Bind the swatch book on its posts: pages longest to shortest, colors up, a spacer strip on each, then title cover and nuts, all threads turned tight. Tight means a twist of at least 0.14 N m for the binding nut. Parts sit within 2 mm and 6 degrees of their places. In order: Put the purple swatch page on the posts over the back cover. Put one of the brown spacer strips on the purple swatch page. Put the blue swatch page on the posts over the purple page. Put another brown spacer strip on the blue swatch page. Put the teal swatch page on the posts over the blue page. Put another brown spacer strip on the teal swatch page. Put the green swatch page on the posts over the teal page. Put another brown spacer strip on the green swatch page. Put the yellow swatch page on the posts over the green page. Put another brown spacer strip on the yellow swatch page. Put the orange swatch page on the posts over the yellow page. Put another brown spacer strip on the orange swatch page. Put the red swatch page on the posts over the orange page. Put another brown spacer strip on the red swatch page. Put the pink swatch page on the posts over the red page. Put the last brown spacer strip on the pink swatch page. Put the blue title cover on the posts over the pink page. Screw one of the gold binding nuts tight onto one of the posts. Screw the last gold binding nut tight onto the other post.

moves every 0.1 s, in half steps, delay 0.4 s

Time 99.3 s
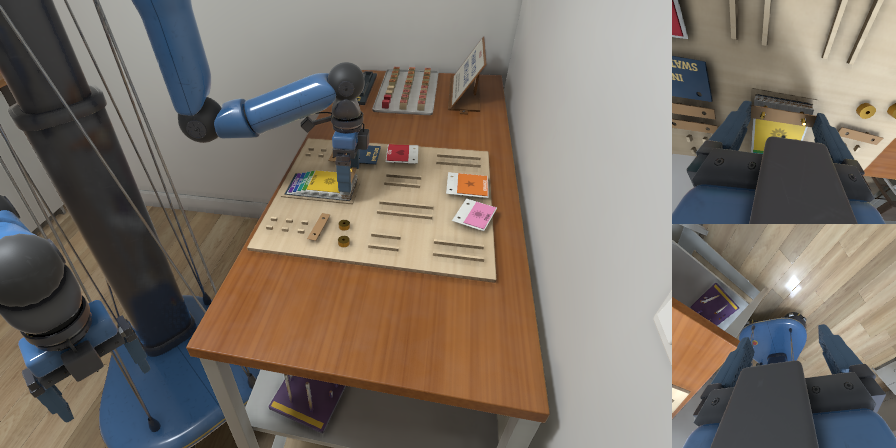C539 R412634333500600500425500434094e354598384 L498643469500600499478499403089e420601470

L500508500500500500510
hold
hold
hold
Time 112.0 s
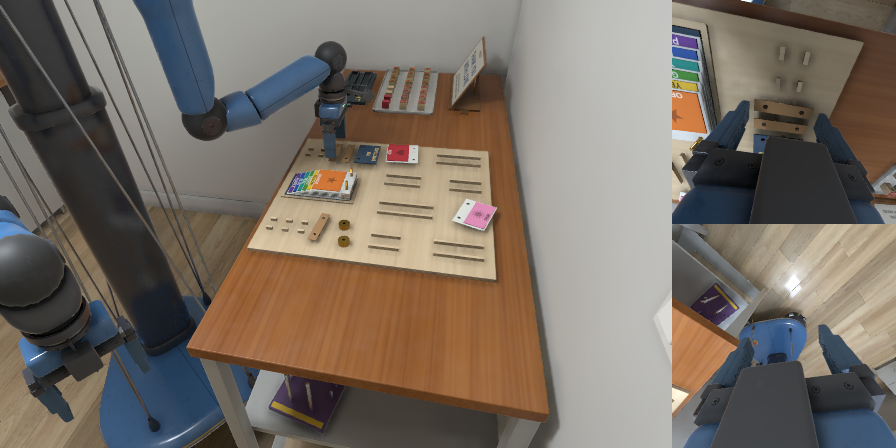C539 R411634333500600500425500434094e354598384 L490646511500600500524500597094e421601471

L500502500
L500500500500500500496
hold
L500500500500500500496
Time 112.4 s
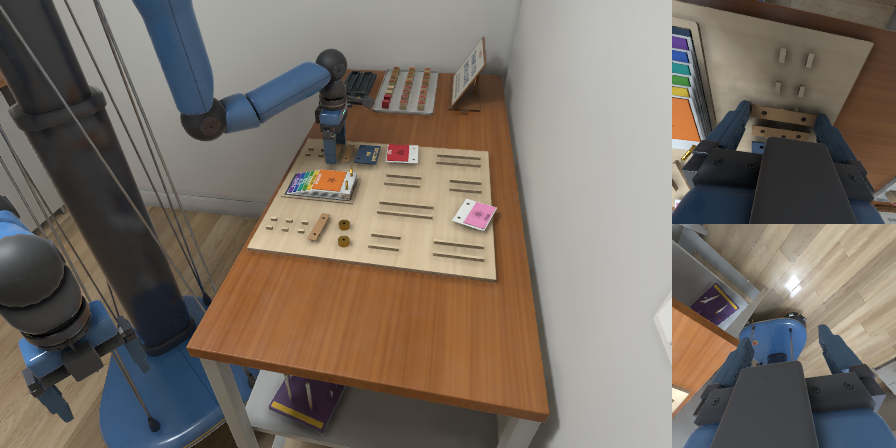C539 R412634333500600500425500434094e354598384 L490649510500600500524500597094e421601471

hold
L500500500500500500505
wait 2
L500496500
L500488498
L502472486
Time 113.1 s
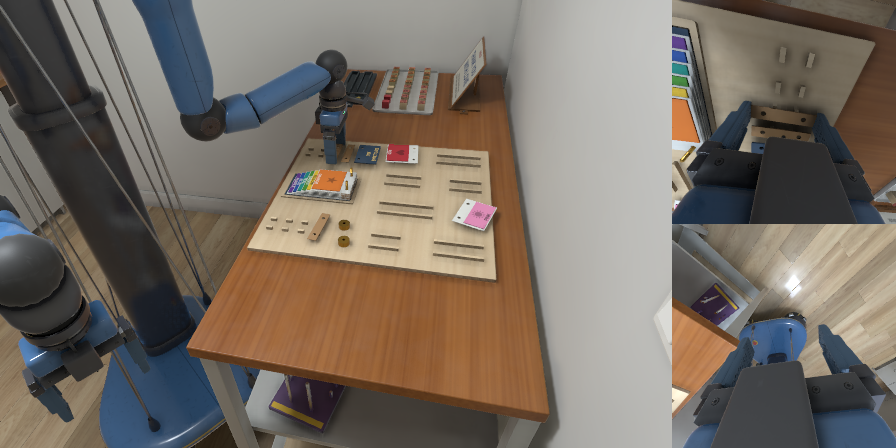C539 R411634333500600500425500434094e354598384 L490650510500600500524500597089e421601471

L505460471
L510454450
L513456431
L515470418
L516484412498498500500
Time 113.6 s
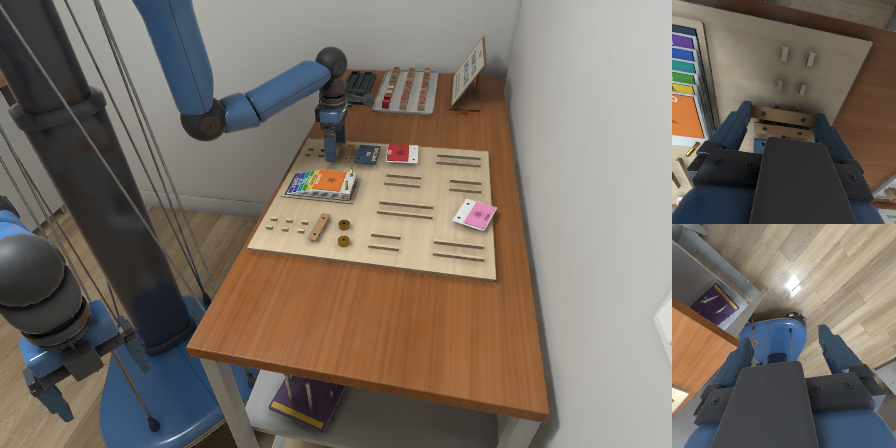C539 R412634333500600500425500434094e354598384 L490645508500600500524500597089e421601471

L516494412
L514500413
L513502419
L513504431
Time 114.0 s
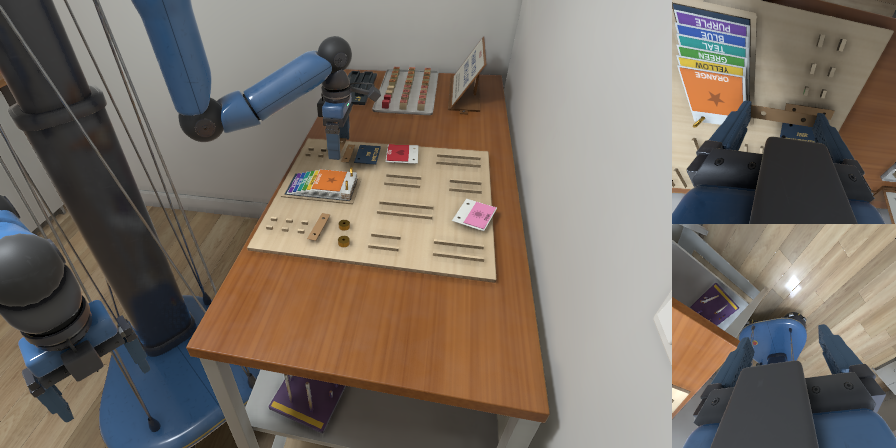C539 R411634333500600500425500434094e354598384 L493637493500600501524499597089e420601470

L510506452
L506508473500498500500
L502506489
hold
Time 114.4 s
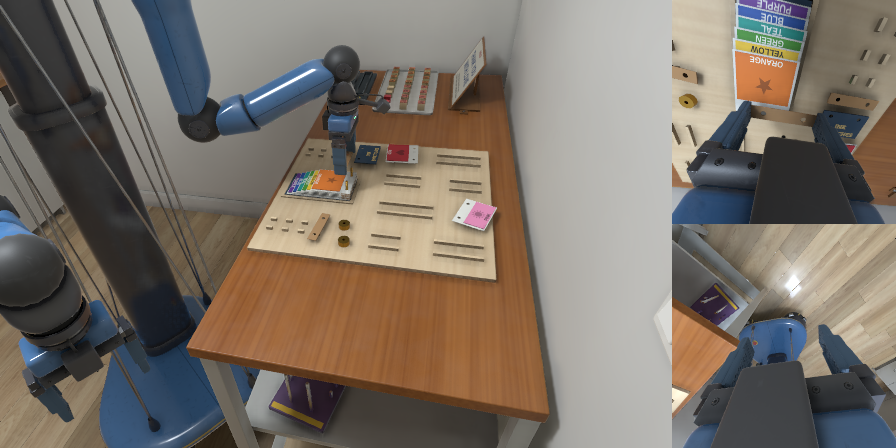C539 R412634333500600500425500434094e354598384 L497637474500600500523500597089e420601470

hold
hold
L500500500
hold
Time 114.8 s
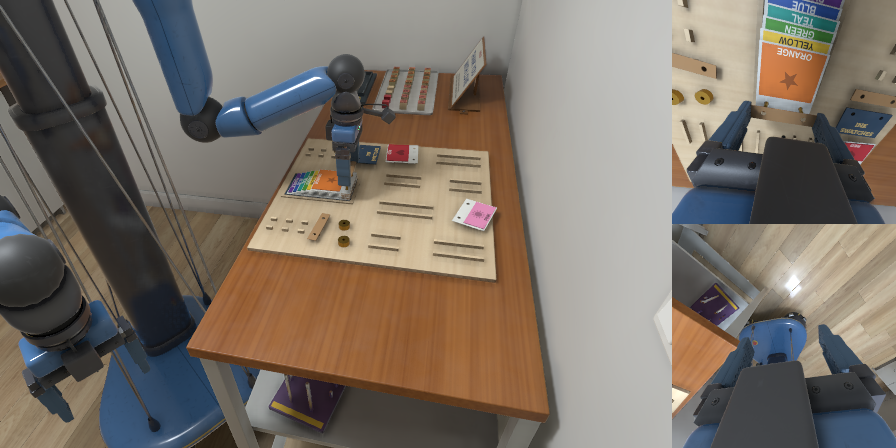C539 R412634333500600500425500434094e354598384 L498639469500600500522500597089e421601470

L500504500
L500506500
L500508500
L500510500
L500510500
L500510500
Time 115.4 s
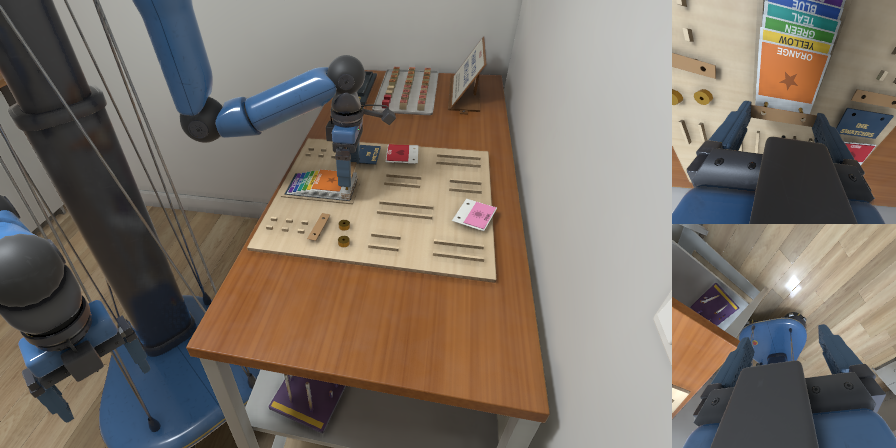C539 R412634333500600500425500434094e354598384 L498639469500600500522500597089e421601470

L500510500
L500510500
L498510500
L498508500
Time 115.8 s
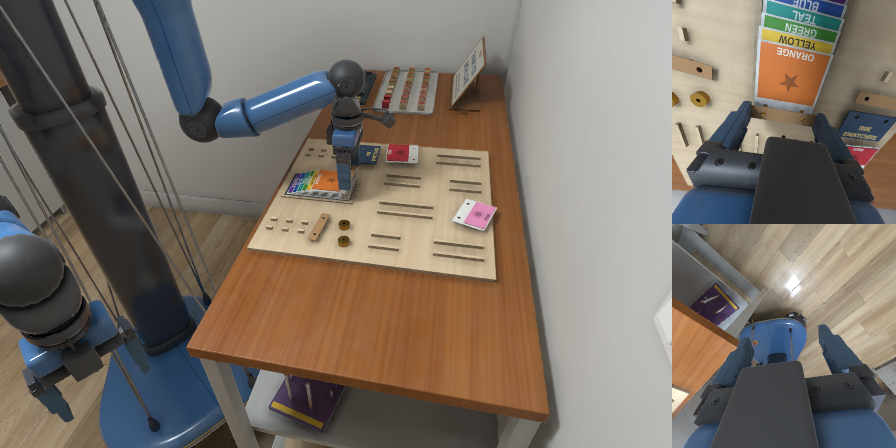C539 R411634333500600500425500434094e354598384 L498641469500600500522500597089e420601470

L500508500
L500508500500500500510
hold
hold
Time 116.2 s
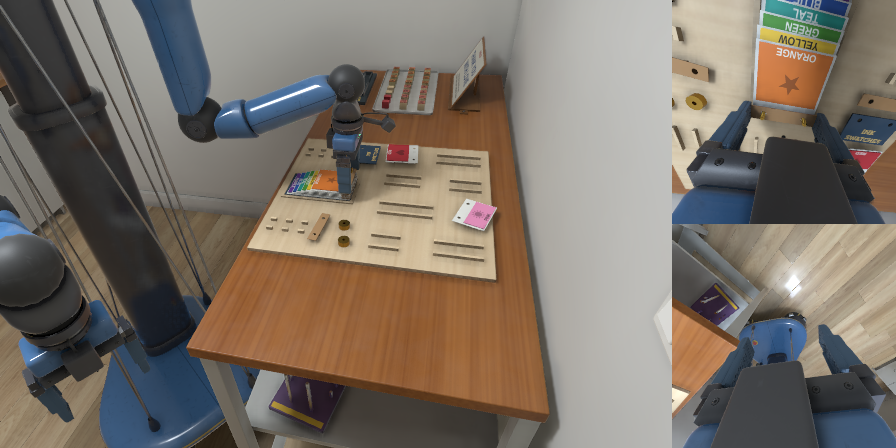C539 R412634333500600500425500434094e354598384 L498644469500600500522500597089e420601470

hold
hold
hold
hold
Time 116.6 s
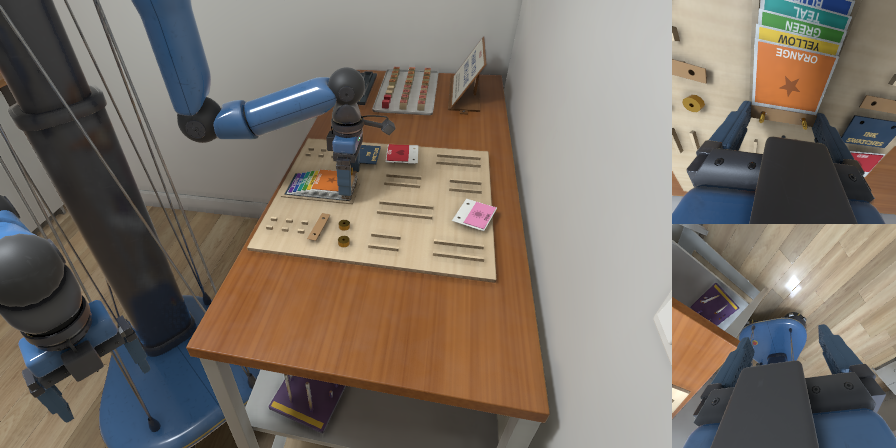C539 R412634333500600500425500434094e354598384 L498645469500600500522500597094e419601470

hold
L500496500
L500490500
L500478500
L502468502
L508468509
L517474517
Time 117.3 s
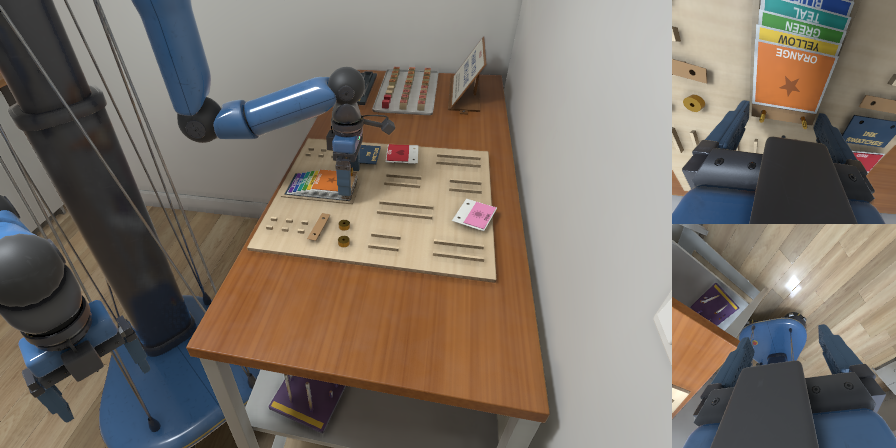C539 R412634333500600500425500434094e354598384 L498644469500600500522500597094e420601470

L536484534500498500500
L553494552
L570500565500496500500
L577504574500496500500
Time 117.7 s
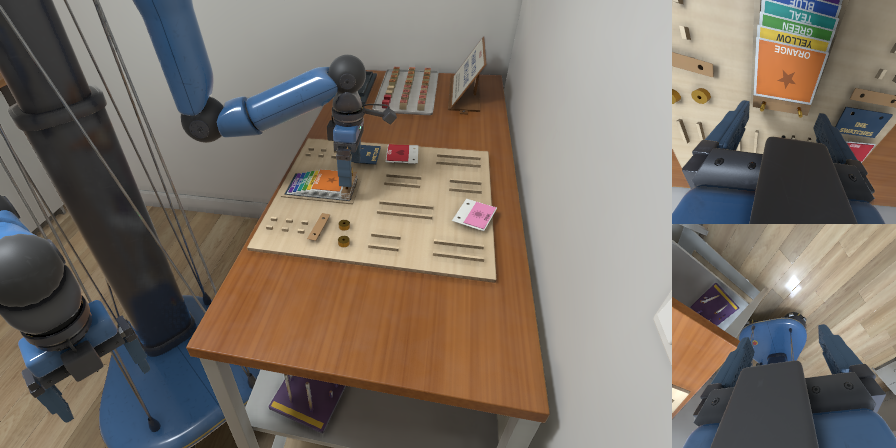C539 R411634333500600500425500434094e354598384 L500638471500600500522500597094e423601470

L578508578500496500500
L578514576500496500500
L575516571500496498500
L568518566502496498500
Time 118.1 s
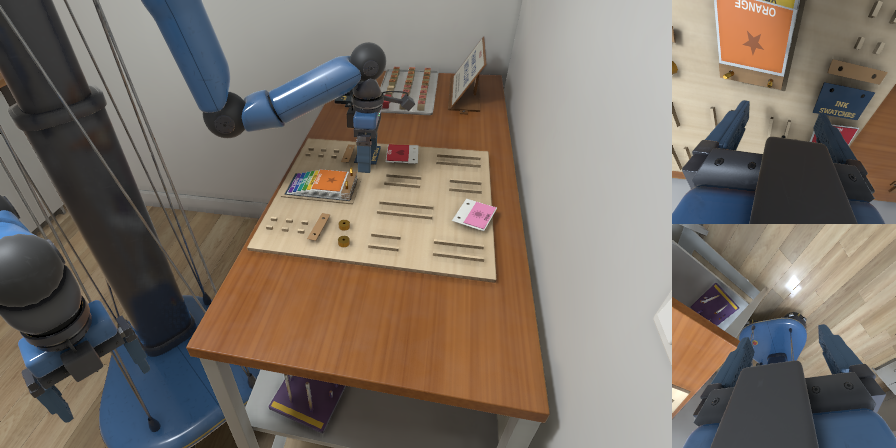C539 R412634333500600500425500434094e354598384 L514637485500600500520500598094e438599473

L551518550
L534518533
L517516515
L505510505
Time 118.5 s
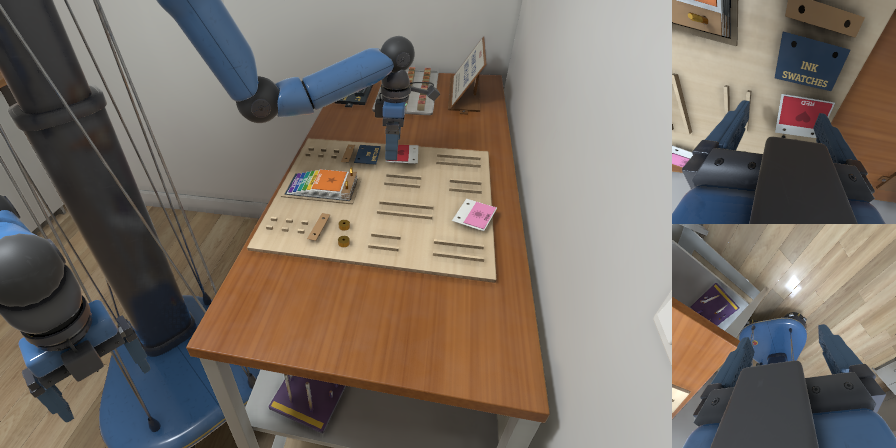C539 R412634333500600500425500434094e354598384 L530641501500600500517501599094e454593480

L500504500
L500502500
hold
hold
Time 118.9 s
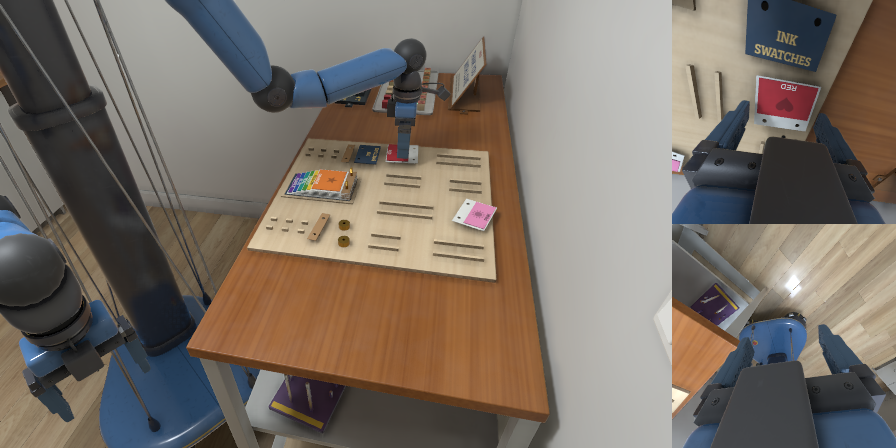C539 R412634333500600500425500434094e354598384 L534644506500600500517500599094e458591482

hold
L500506500500498500500
L500514500
L498518500
L500520500500500500496
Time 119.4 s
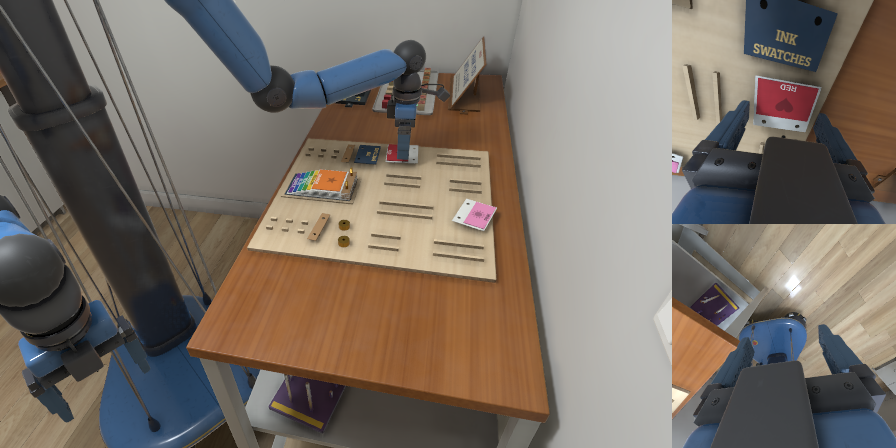C539 R412634333500600500425500434094e354598384 L534645506500600500517500599094e458591482

L500514500
L500506500
L500502500500500500496
L500500500500500500496
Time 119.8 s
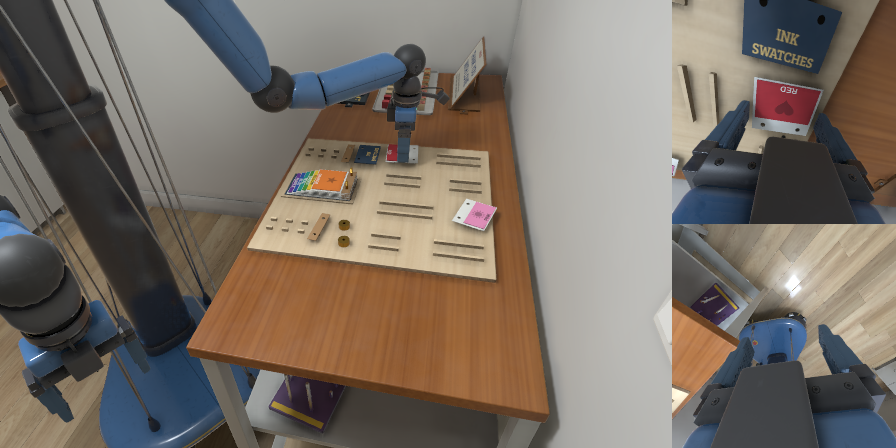C539 R411634333500600500425500434094e354598384 L534648506500600500516500599094e458591482

hold
L500500500500500500496
hold
hold
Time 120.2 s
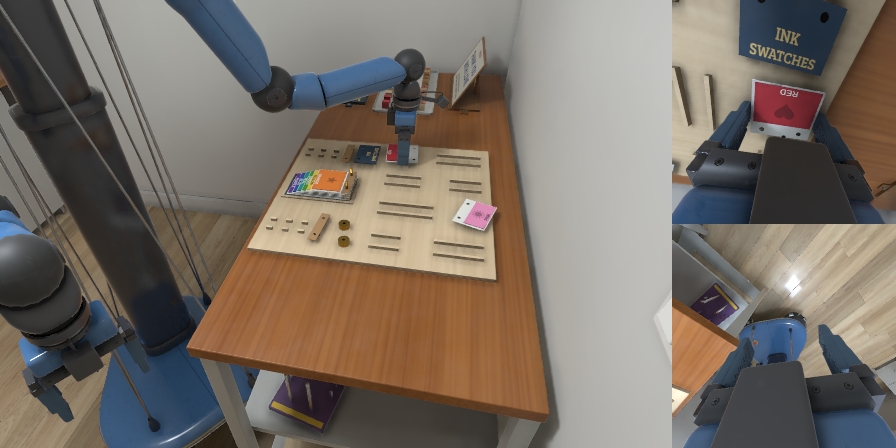C539 R411634333500600500425500434094e354598384 L534649506500600500516500599089e458591482

L498496500
L496490499
L488474490
L476458480500502500500
L456452467
L439456453498502500500
L428470443498504500500
